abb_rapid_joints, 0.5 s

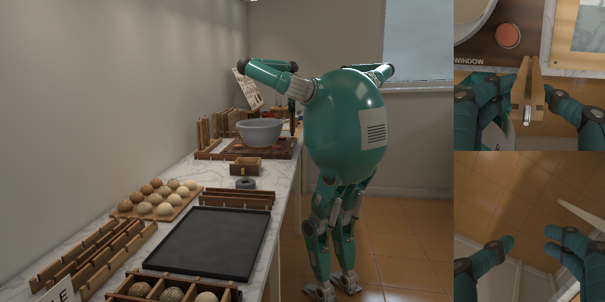R joints 69 93 -57 84 99 -90 -69, 444 -521 1003, 0 0 -100, 21 98 0, 34, tips 0 -26 145, 12 25 146, -12 25 146. L joints 113 50 -77 124 -70 84 53, 306 44 1051, 0 0 -100, 72 -70 0, 23, tips 0 19 144, 12 -21 146, -12 -21 146. Torso joints 478. Base. Camera -1191 1265 1327, 86 -45 -26, -47 -88 -6
T_ROB_R: MoveAbsJ [68.9,92.6,-57.3,83.6,98.9,-89.7,-68.9], vmax, fine, tool0;
T_ROB_R: g_MoveTo 34.1;
T_ROB_R: Set_thumb [0.0,-26.1,145.1];
T_ROB_R: Set_index [11.5,25.1,146.4];
T_ROB_R: Set_middle [-11.5,25.2,146.5];
T_ROB_L: MoveAbsJ [113.0,49.6,-76.6,123.7,-70.2,83.6,53.2], vmax, fine, tool0;
T_ROB_L: g_MoveTo 22.9;
T_ROB_L: Set_thumb [0.0,19.2,144.4];
T_ROB_L: Set_index [11.5,-21.0,146.0];
T_ROB_L: Set_middle [-11.5,-20.6,146.1];
Set_torso [478.1];
Set_base [0.0,0.0,0.0];

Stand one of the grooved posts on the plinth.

T_ROB_R: MoveAbsJ [68.9,92.6,-57.3,83.7,98.9,-89.7,-68.9], vmax, fine, tool0;
T_ROB_R: g_MoveTo 34.0;
T_ROB_R: Set_thumb [0.0,-25.9,145.0];
T_ROB_R: Set_index [11.5,25.3,146.4];
T_ROB_R: Set_middle [-11.5,25.7,146.5];
T_ROB_L: MoveAbsJ [112.7,48.6,-78.4,122.7,-70.3,82.9,51.1], vmax, fine, tool0;
T_ROB_L: g_MoveTo 8.0;
T_ROB_L: Set_thumb [0.0,-10.5,129.5];
T_ROB_L: Set_index [11.5,4.0,135.0];
T_ROB_L: Set_middle [-11.5,4.9,135.6];
Set_base [-0.1,0.2,0.0];
